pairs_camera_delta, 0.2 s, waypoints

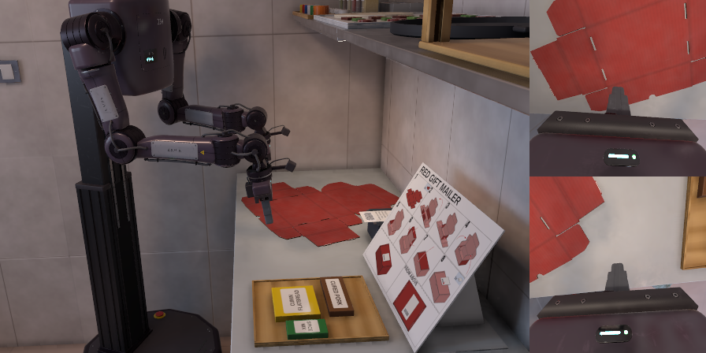R 12 118 1433, 18 93 32, 0 33 -94, 0. L 12 2 1764, 19 93 32, 1 32 -95, 0. Base. Camera 680, -3 -94 -33

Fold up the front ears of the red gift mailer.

R: position x=+0 y=-1 z=+1 | L: position x=+0 y=+0 z=+1 | base forward=+5 left=-6 turn_left=+1.9
